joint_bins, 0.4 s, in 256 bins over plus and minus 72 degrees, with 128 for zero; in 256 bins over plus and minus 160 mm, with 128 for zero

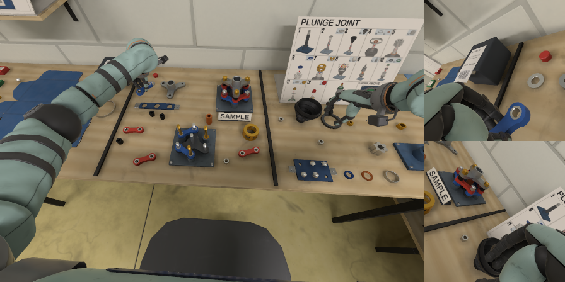R joints 64 99 -64 123 89 -48 43, 465 -321 163, 0 0 -100, 94 34 0, 24, tips 13 21 105, 18 58 106, 3 58 105. L joints 67 39 -47 62 63 -109 122, 658 314 73, 0 0 -100, -52 -85 0, 12, tips 12 -28 105, 18 -52 105, 3 -52 105. Torso joints 233. Base. Camera 138 5 542, 52 4 -86, 6 -100 -1

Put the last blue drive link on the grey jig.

128 128 128 127 128 128 127 79 128 128 128 128 128 128 128 128 128 128 128 128 127 128 128 128 0 128 128 128 128 128 128 128 128 128 128 94 185 128
